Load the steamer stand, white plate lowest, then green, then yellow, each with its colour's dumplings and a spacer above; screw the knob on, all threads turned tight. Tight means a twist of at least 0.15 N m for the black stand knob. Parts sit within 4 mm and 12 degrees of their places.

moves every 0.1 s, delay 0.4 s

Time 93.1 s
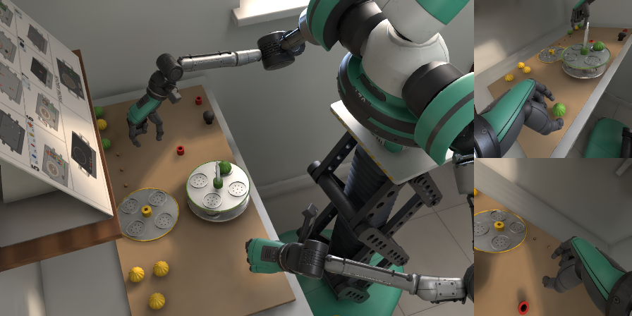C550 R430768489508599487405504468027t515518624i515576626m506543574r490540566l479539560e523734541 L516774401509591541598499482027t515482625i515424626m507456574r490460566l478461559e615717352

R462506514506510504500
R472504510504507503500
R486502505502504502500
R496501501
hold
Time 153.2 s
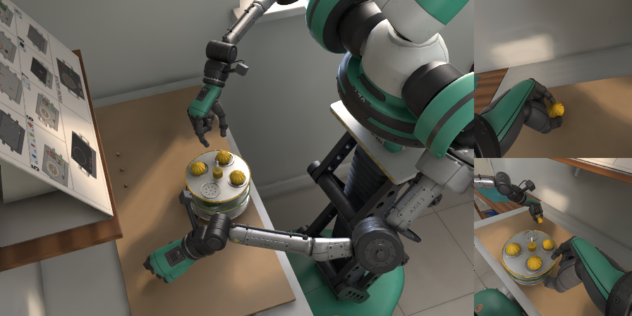C550 R482751477525590465420499440022t515521624i515572626m507544574r490540566l479539560e541705578 L456775399478591536585500553019t515477624i515431625m507456569r490459561l478460555e572729379

R495515541500519500500t500499500i499502500m500500501r500500501l500500501 L527473535500507500500
R495515541500519500500m500500501e539515488 L527475536500507500500
R495515540501519499500e536520483 L526480539501507499500
R495515540501518499500i500501500e531517483 L524486541501507499500
R495514539500518500500e526511486 L519492535500506499500
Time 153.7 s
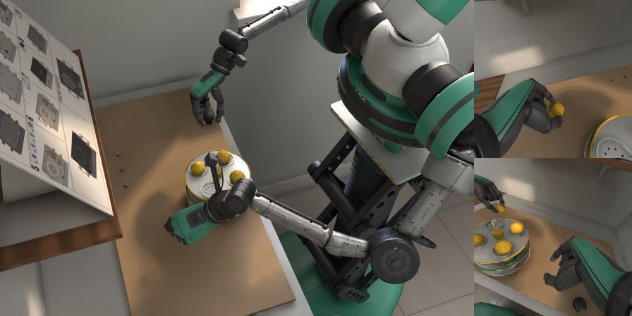C550 R478757498511590459404499471016t515525624i516567625m506543573r490540565l479539559e566712577 L469760415482591537590500544018t515477624i515431625m507456569r490459561l478460555e578731375

R495514540500519500500e522507488 L513496526500504499500
R495514540500519500500 L506499514
R495514539500518500500 L502500505500501500500
R495514538501518500500
R495513537501518500500
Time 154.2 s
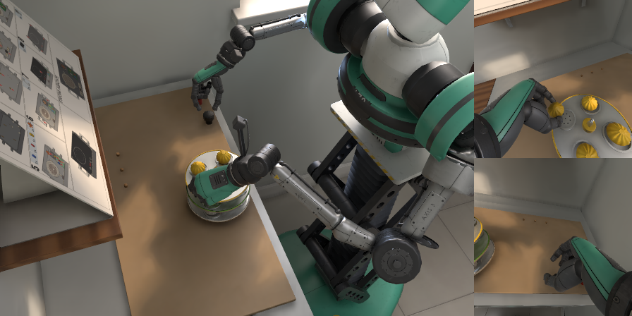C550 R475765520497590457400499505018t515524624i515569625m506543574r490540566l478539560e582719569 L481752434486591539594500534018t515477624i515431625m507456569r490459561l478460555e579733378

R496511531500515500500
R497508523500511500500
R498504513
R499501504501502500500
hold
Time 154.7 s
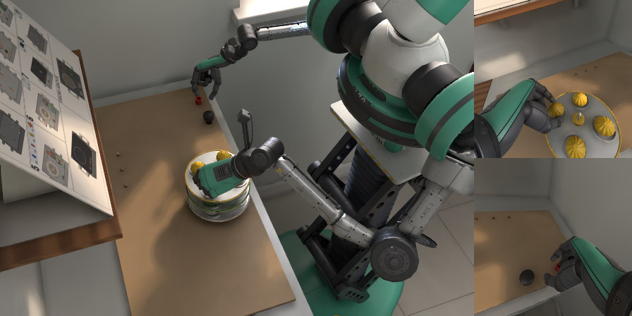C550 R472773542483590460408499539018t515524624i515569625m506543574r490540566l478539560e587725562 L482752437487591539594500533018t515477624i515431625m507456569r490459561l478460555e579733378

hold
hold
hold
hold
hold
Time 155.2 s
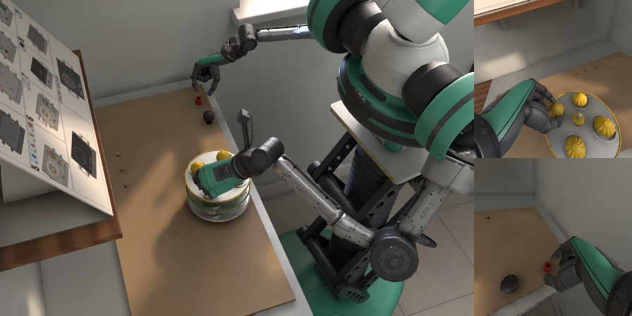C550 R471774545481590462410499544018t515524624i515569625m506543574r490540566l478539560e588726561 L482752437487591539594500533018t515477624i515431625m507456569r490459561l478460555e579733378

hold
R493510500 L501505499
R488520500 L501511498
R489523500 L501514499
R494520500 L500512500
R498512500 L500507499
L501502499
hold
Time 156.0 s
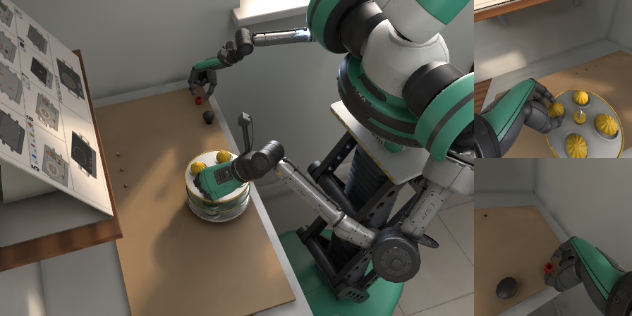C550 R467780545481590462410500544018t515524624i515569625m506543574r490540566l478539560e584729560 L483755436487591539595500533018t515477624i515431625m507456569r490459561l478460555e580734378

Rt500501500i500498500 Li500502500
Rt500503500i500496500 Lt500499500i500501500
R499500500 Lt500501500i500499500
Rt500503501i500496500 Lt500502500i500499500
Rt500502501i500496500 Lt500502500i500498500
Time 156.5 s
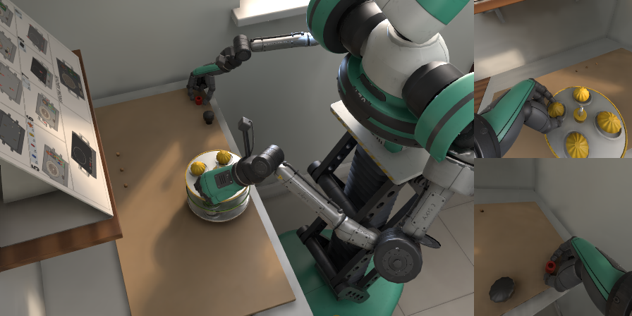C550 R467783545481590462410499544017t515524624i515568625m506543574r490540566l478539560e583730560 L483757436487591539594500533018t515477624i515431625m507456569r490459561l478460555e581735378

Rt500503500i500496500 Lt500503500i500498500
Rt500505500i500496500 Lt500504500i500496500
Ri500495500 Li500496500m500500502r500500502l500500502
Rt500502499i500498499 Lm500500504r500501503l501501502
Rt500503498i501496498m500500498r500500498l501500498 Li500498500m500500504r500501503l501501503
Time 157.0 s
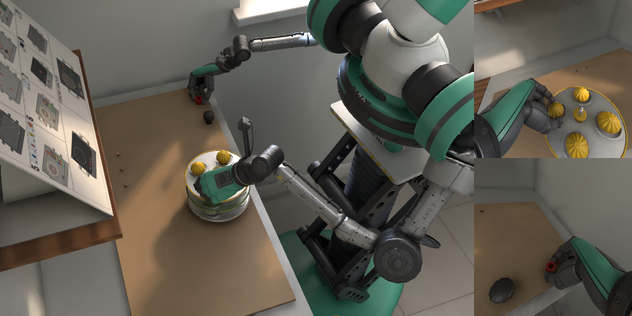C550 R467783545481590462410499544011t515528625i516563625m506543574r490540566l478539560e583730560 L483757436487591539594500533022t515479624i515429625m507456569r490459561l478460555e581735378

Rt500506498i501494498m500500497r500500497 Lm499500503r500500502l500500502
Rm500500497r500500497l501500497 Lr500500502
Rm500500497r500500497 Lm500500501l500500501
hold
Rt500506499m500500498r500501498l500501498
